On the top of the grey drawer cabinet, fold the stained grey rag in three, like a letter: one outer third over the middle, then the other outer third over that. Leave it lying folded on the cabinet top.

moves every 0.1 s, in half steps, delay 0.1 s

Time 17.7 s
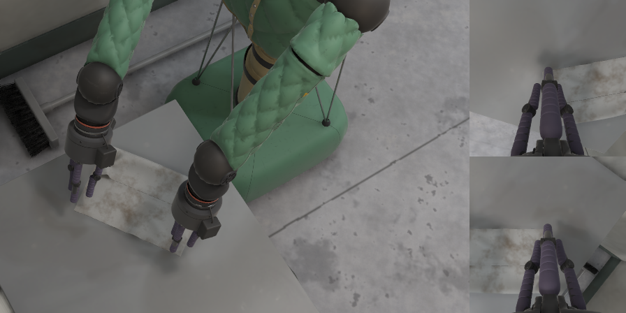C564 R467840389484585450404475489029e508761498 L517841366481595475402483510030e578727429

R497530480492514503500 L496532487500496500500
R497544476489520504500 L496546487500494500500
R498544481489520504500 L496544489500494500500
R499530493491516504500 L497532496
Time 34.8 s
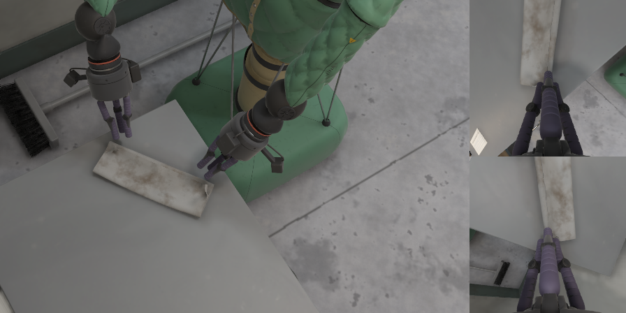C564 R485842426522583449507446416017e495734520 L531842407449583478482515597018e600718451

R497410546500500500540 L533410532502500501540
R494420538500498500540 L528422523500500500540
R494436529500498500539 L520438517502500501534
R495462518 L512464511
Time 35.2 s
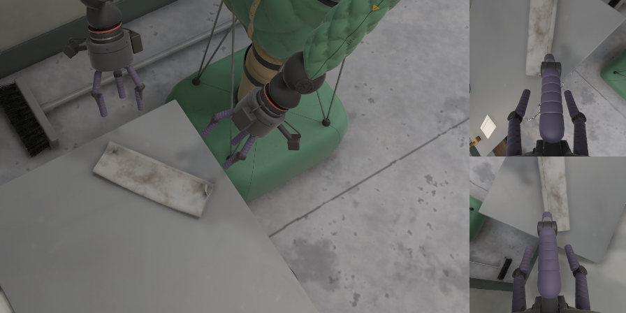C564 R485826434521583448508446416089e497720530 L537826412449583478482515597092e608702457

hold
hold
R501496503 L501496503
hold
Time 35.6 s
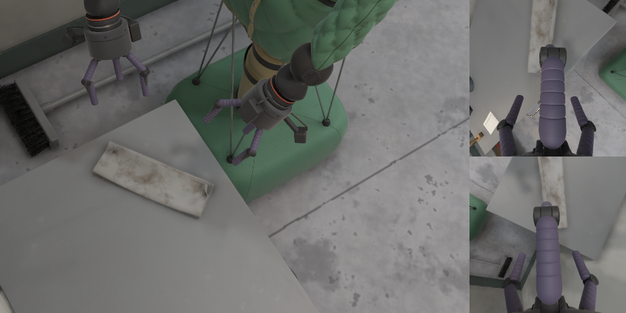C564 R484823435522583449508446416102e497719531 L538823413449583478482514597102e608700457

hold
hold
hold
hold
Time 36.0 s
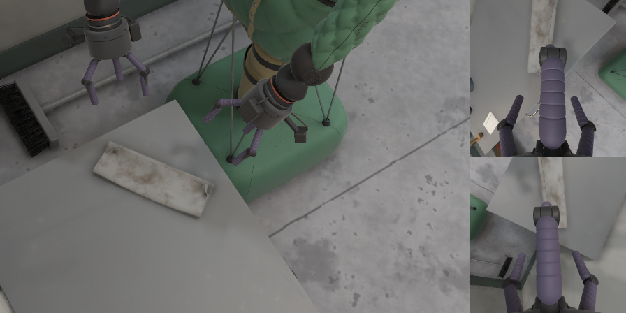C564 R484823435522583449508446416102e497719532 L538823413449583478482514597102e608700457

hold
hold
hold
hold
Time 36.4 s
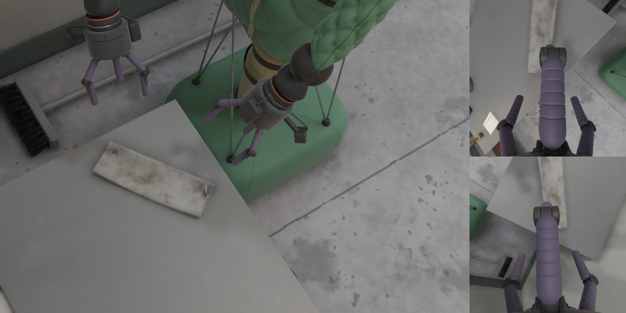C564 R484823435522583449508446416102e497719532 L538823413449583479482514597102e608700457

done
